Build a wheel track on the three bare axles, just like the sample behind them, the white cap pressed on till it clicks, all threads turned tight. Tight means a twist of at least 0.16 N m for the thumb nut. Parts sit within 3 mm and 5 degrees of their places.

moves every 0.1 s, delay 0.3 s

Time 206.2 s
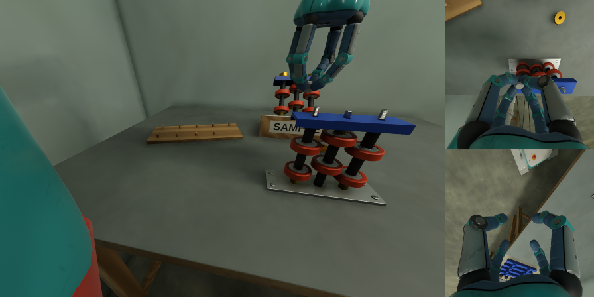C529 R601497231500600500541500591057t500465623i535500623m500535623r465500623e609424162 L539504317500600502583499556010t500511622i512500622m500487622r488500622e472456344 E544530

L504506495
L500503498
L499500499
hold
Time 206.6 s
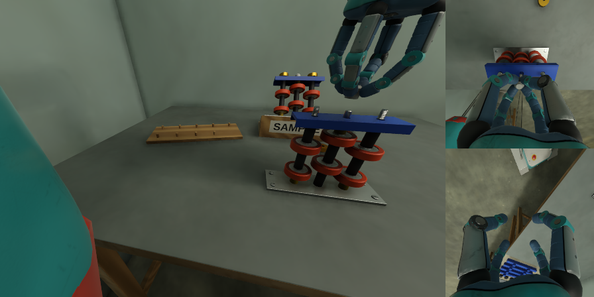C529 R601497231500600500541500591057t500465623i535500623m500535623r465500623e609424161 L548506307500600501583499556010t500511622i512500622m500487622r488500622e483457339 E544530

hold
L500500500
L500501501
L500502500i483499490m500519489r518499489
L500503500
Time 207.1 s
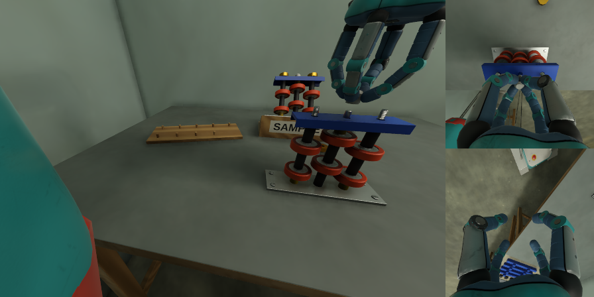C529 R601497231500600500541500591057t500465623i535500623m500535623r465500623e609424161 L548507307500600501583499556010t500511622i512500622m500487622r488500622e483458339 E544530

L500504499
L500505499
L499505499
L499505500
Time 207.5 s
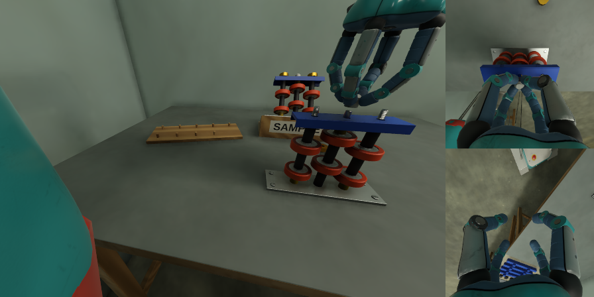C529 R601497231500600500541500591057t500465623i535500623m500535623r465500623e609424161 L548508307500600501583499556010t500511622i512500622m500487622r488500622e484458339 E544530

L499504500
L499502499
hold
hold
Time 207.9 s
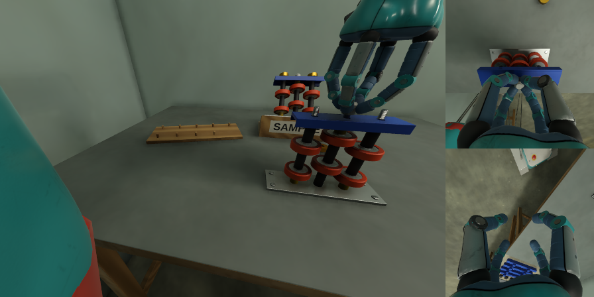C529 R601497231500600500541500591057t500465623i535500623m500535623r465500623e609424161 L548511307500600501582499557010t500511622i512500622m500487622r488500622e484460339 E544530

Lt500491495i486499493m500515492r515499492
Lt500496498i494500497m500506497r506500497
Lt500501500i501500500m500499500r499500500
Lt500502500i502500500m500498500r498500500
Lt500503500i503500500m500497500r497500500
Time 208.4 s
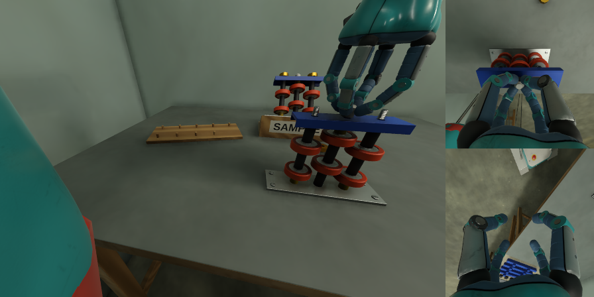C529 R601497231500600500541500591057t500465623i535500623m500535623r465500623e609424161 L548512307500600501583499556011t500511622i512500622m500487622r488500623e484460339 E544530

Lt500503500i503500500m500497500r497500500
hold
Lt500503500i502500500m500499500r498500500
L500498500r498500500
L500494500i501500500
L500490499499500500500t500497500i498500500m500502500r503500500
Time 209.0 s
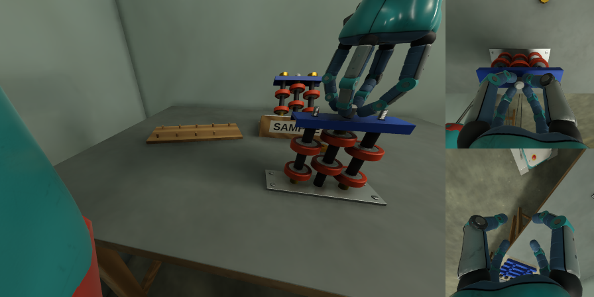C529 R601497231500600500541500591057t500465623i535500623m500535623r465500623e609424161 L548512307500600501583499556019t500516623i516500623m500483623r484500623e484460339 E544530

L499488499t500496500i496500500m500504500r505500500
L499488500t500496500
Lt500496500i496500500m500504500r505500500
L500498500t500496500i496500500m500504500r505500500
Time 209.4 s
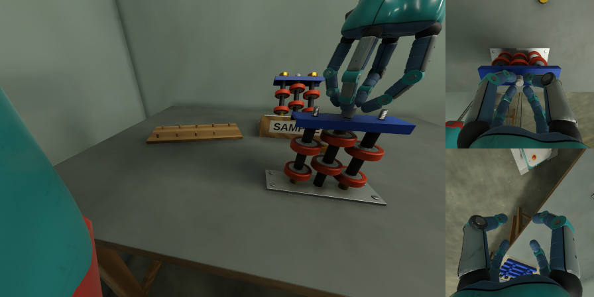C529 R601497231500600500541500591057t500465623i535500623m500535623r465500623e609424161 L549509307500600500583500556019t500516623i516500623m500483623r484500623e484459339 E544530

L500501499t500496500i496500500m500504500r505500500
L499501499t500496500i496500500m500504500r505500500
L499500499t500496500i495500500m500505500r505500500
Lt500496500i495500500m500505500r506500500
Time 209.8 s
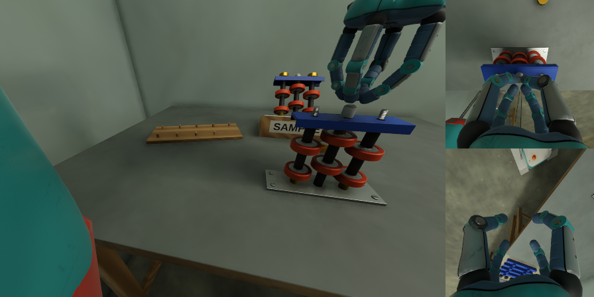C529 R601497231500600500541500591057t500465623i535500623m500535623r465500623e609424162 L549507307500600500583500556010t500511623i512500623m500487623r489500623e483458339 E544530

Lt500495500i495500500m500505500
Li494500500m500506500
Lt500494497i492500496m500508496r509500495
L499502499t500493496i491500495m500509495r510500494
